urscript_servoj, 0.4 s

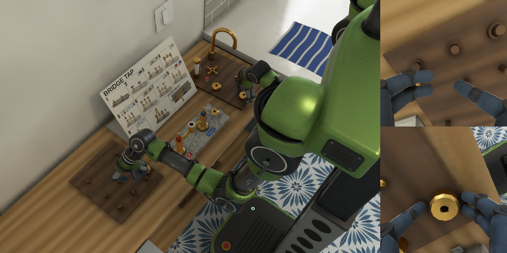R joints 10 -14 108 -12 -55 -161, 430 -304 30, 0 0 -100, -90 44 0, 55, tips 0 -37 146, 12 36 147, -12 36 147. L joints 7 5 93 -33 -75 -123, 527 334 59, 0 0 -100, 47 88 0, 28, tips 0 23 129, 12 -22 130, -12 -22 131. Torso joints 780. Base. Camera -10 644 1262, 35 -44 -83, -78 -62 0
servoj([0.1791, -0.2471, 1.8840, -0.2165, -0.9664, -2.8042]) # right
rq_move(144) # right
set_thumb([0.000, -0.037, 0.146]) # right
set_index([0.012, 0.036, 0.147]) # right
set_middle([-0.012, 0.036, 0.147]) # right
servoj([0.1204, 0.0890, 1.6240, -0.5800, -1.3103, -2.1433]) # left
rq_move(199) # left
set_thumb([0.000, 0.023, 0.129]) # left
set_index([0.012, -0.022, 0.130]) # left
set_middle([-0.012, -0.022, 0.131]) # left
set_torso([0.780])
set_base([0.000, 0.000, 0.0000])

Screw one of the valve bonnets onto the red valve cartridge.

rq_move(168) # right
set_thumb([0.000, -0.030, 0.146]) # right
set_index([0.012, 0.028, 0.146]) # right
set_middle([-0.012, 0.029, 0.147]) # right
set_index([0.012, -0.021, 0.130]) # left
set_base([0.000, 0.000, -0.0001])
